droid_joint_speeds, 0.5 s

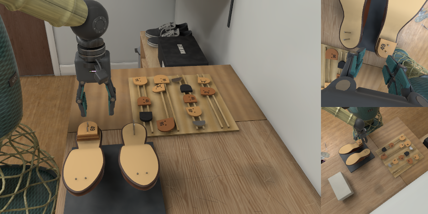R joints 165 34 23 130 -45 -57 127, 524 -214 174, 0 0 -100, -99 -17 0, 57. Torso joints 443. Base. Camera 694 -889 655, -1 82 -58, 100 3 3

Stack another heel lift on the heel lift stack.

[-0.36, -0.38, 0.26, -0.19, 0.10, 0.22, 0.19, 0.49, 0.001, 0.000, 0.000, 0.000]
